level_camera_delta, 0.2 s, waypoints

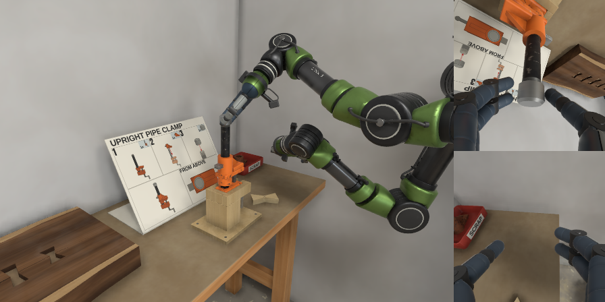R 239 368 1002, 34 53 77, 91 1 -41, 66, tips 0 -42 146, 12 41 147, -12 41 147. L 2 187 805, -61 79 12, -20 0 -98, 41, tips 0 29 145, 12 -28 147, -12 -29 146. Base. Camera 528, 0 33 94, 100 -1 0

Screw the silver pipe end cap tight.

R500500500500500500501t500500500i500501500m500501500 L500500499500500500499t500500500i500500500m500500500 B500500500
